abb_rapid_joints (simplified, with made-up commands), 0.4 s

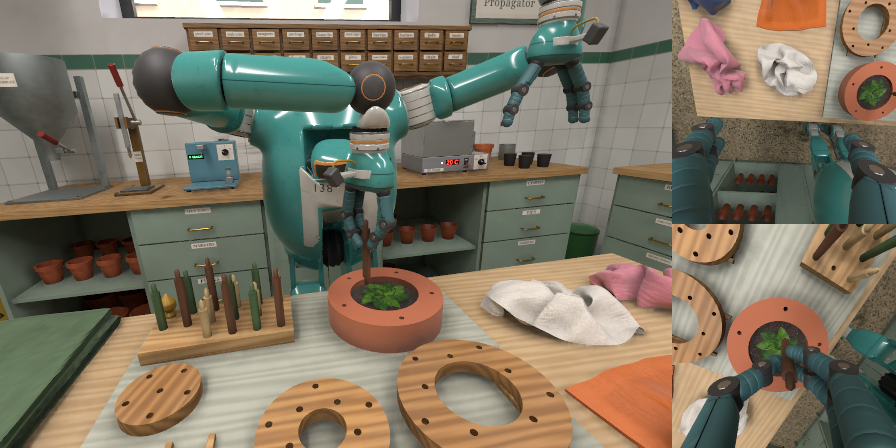R joints 100 37 -78 98 -82 86 50, 413 -11 972, -4 -1 -100, -86 -51 4, 3, tips 0 -10 146, 12 10 147, -12 10 147. L joints 98 92 -60 110 -66 106 -45, 370 337 1157, 0 1 -100, 0 -100 -1, 126, tips 0 75 145, 12 -74 147, -12 -74 147. Torso joints 481. Base. Camera 900 -151 1160, -94 17 -30, 19 98 -4
T_ROB_R: MoveAbsJ [99.8,36.9,-78.3,97.6,-82.0,86.2,50.4], v10, fine, tool0;
T_ROB_R: g_MoveTo 2.8;
T_ROB_R: Set_thumb [0.0,-9.6,146.1];
T_ROB_R: Set_index [11.5,10.2,147.1];
T_ROB_R: Set_middle [-11.5,10.4,147.1];
T_ROB_L: MoveAbsJ [98.4,92.2,-60.2,110.2,-65.7,106.3,-44.5], v10, fine, tool0;
T_ROB_L: g_MoveTo 126.1;
T_ROB_L: Set_thumb [0.0,75.1,145.4];
T_ROB_L: Set_index [11.5,-74.0,146.6];
T_ROB_L: Set_middle [-11.5,-74.0,146.6];
Set_torso [480.5];
Set_base [0.0,0.0,0.0];

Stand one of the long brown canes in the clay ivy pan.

T_ROB_R: MoveAbsJ [104.0,20.5,-78.3,78.0,-81.0,87.4,56.1], v300, fine, tool0;
T_ROB_R: g_MoveTo 0.0;
T_ROB_R: Set_thumb [0.0,-4.6,144.5];
T_ROB_R: Set_index [11.5,6.3,145.6];
T_ROB_R: Set_middle [-11.5,6.6,145.8];
T_ROB_L: MoveAbsJ [98.4,92.3,-60.2,110.2,-65.7,106.2,-44.6], v10, fine, tool0;
Set_base [-0.1,0.0,0.0];
